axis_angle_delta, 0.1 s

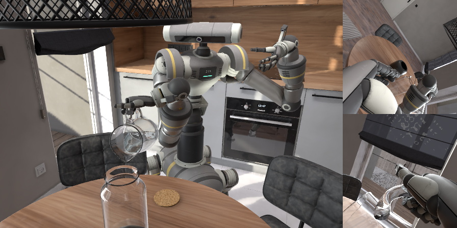R 541 -471 1105, 12 -58 -80, -45 -76 48, 0, tips 54 80 66, 18 34 54, 4 37 50, -10 36 50, -24 37 54. L 463 74 1264, -26 -96 -4, -90 23 38, 81, tips 13 10 103, 18 -89 104, 3 -89 105, -11 -90 102, -24 -88 86. Camera 1287 -598 1416, -87 33 -36, 36 93 -1

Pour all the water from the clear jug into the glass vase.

right position: -0.2 -0.4 0.3; rotation: 0.26 0.74 0.62 3.2; thumb: -0.1 0.1 0.0; index: 0.1 0.1 -0.3; middle: 0.0 0.2 -0.2; ring: 0.0 0.2 -0.2; little: 0.0 0.0 -0.1
left position: -0.1 0.1 0.0; rotation: -0.69 -0.71 0.16 0.1
